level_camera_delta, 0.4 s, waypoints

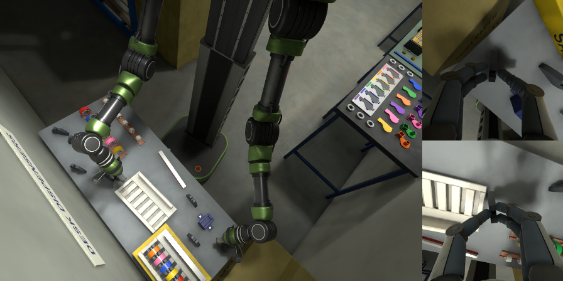R -231 974 277, -4 99 -9, -91 0 41, 7, tips 0 -11 145, 12 13 146, -12 13 146. L 247 1014 35, 0 99 -15, -100 0 3, 18, tips 0 18 145, 12 -17 146, -12 -17 146. Base. Camera 1916, 15 89 44, 99 -17 0

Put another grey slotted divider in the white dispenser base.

R585495435503526498493t500508497i500494498m500493497 L500500500500500500501t500500500i500500500m500500500 B500500500
